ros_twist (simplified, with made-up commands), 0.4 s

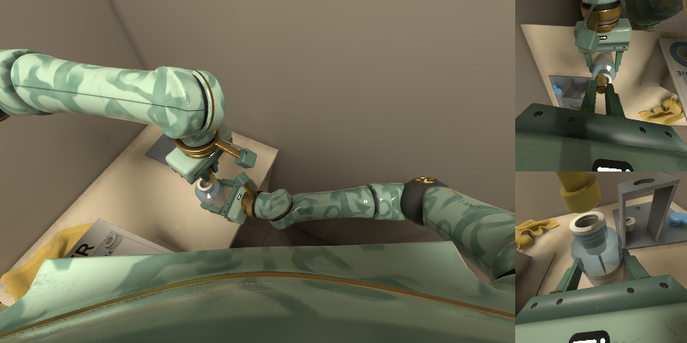R 324 118 63, 36 86 -37, 92 -39 0, 68. L 319 95 204, 7 9 -99, -78 62 0, 16. Base. Camera 113 -3 587, 47 -2 -88, -4 -100 0

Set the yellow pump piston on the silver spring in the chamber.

right_twist: {linear: {x: 0.000, y: 0.000, z: 0.000}, angular: {x: 0.00, y: 0.00, z: 0.00}}
right_gripper: {position: 0.062}
left_twist: {linear: {x: -0.015, y: -0.012, z: -0.019}, angular: {x: -0.01, y: -0.02, z: 0.01}}
left_gripper: {position: 0.012}
cmd_vel: {linear: {x: 0.000, y: 0.000}, angular: {z: 0.000}}
